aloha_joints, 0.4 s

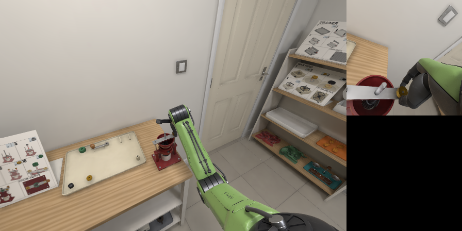R joints 33 16 95 -94 22, 613 -299 1050, 0 0 -100, 89 -45 0, 9, tips 10 29 125, 20 62 126, 7 45 69, -10 42 61. Torso joints 812. Base. Camera 127 -40 1581, 71 -36 -61, -46 -89 0
[0.569, 0.279, 1.656, -1.638, 0.390, 0.10, 0.010, 0.029, 0.125, 0.020, 0.062, 0.126, 0.007, 0.045, 0.069, -0.010, 0.042, 0.061, 0.812, 0.000, 0.000, 0.000]

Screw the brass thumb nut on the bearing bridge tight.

[0.568, 0.279, 1.658, -1.640, 0.391, 0.16, 0.012, 0.025, 0.124, 0.020, 0.067, 0.126, 0.007, 0.045, 0.069, -0.010, 0.042, 0.061, 0.812, 0.000, 0.000, 0.000]
